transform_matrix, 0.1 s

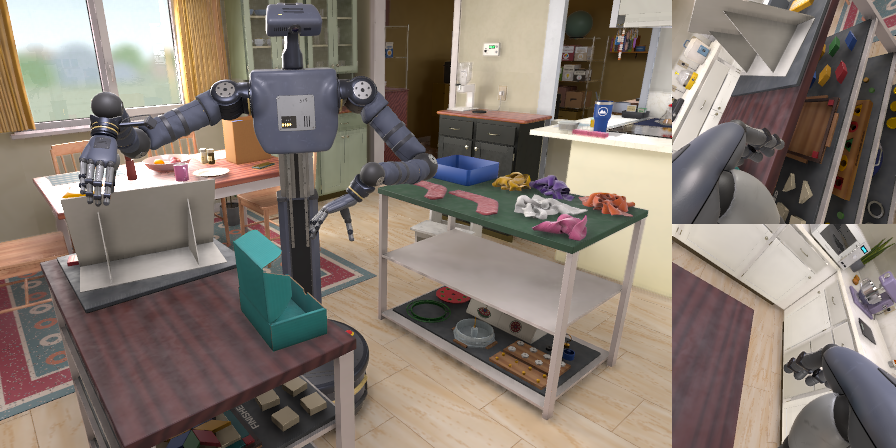R 591 -482 1152, 5 -16 -99, 99 14 3, 96, tips 15 -11 124, 21 104 125, 4 105 126, -13 105 122, -28 104 102. L 407 78 930, 20 -12 -97, 18 98 -9, 96, tips 15 10 123, 21 -104 125, 4 -104 125, -12 -104 121, -28 -102 103. Base. Camera 1766 -82 1468, -93 12 -34, 13 99 -2
right matrix: -0.137 0.989 0.049 0.591 0.976 0.143 -0.162 -0.482 -0.167 0.025 -0.986 1.152; gripper: 0.096; thumb: 0.015 -0.011 0.124; index: 0.021 0.104 0.125; middle: 0.004 0.105 0.126; ring: -0.013 0.105 0.122; little: -0.028 0.104 0.102
left matrix: -0.964 0.180 0.198 0.407 0.157 0.980 -0.124 0.078 -0.216 -0.088 -0.972 0.930; gripper: 0.096; thumb: 0.015 0.010 0.123; index: 0.021 -0.104 0.125; middle: 0.004 -0.104 0.125; ring: -0.012 -0.104 0.121; little: -0.028 -0.102 0.103
base: 0.000 0.000 0.000

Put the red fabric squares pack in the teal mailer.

right matrix: -0.131 0.991 0.034 0.553 0.980 0.134 -0.149 -0.525 -0.153 0.014 -0.988 1.151; thumb: 0.015 -0.010 0.124; index: 0.021 0.103 0.125; middle: 0.004 0.104 0.126
left matrix: -0.963 0.180 0.200 0.405 0.158 0.980 -0.122 0.077 -0.218 -0.086 -0.972 0.931; thumb: 0.015 0.010 0.124; middle: 0.004 -0.103 0.126; little: -0.029 -0.103 0.103
